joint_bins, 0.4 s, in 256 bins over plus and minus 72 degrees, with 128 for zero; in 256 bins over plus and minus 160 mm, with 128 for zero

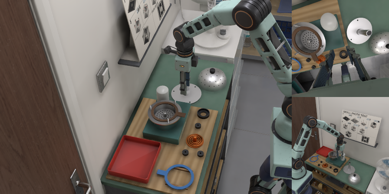R joints 14 29 -17 105 11 47 -31, 455 -221 1021, 1 0 -100, -11 -99 0, 44. Torso joints 436. Base. Camera 257 1007 2188, 21 -68 -70, -97 -22 -8

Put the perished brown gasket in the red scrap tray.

111 119 130 143 125 121 147 75 128 128 128 128
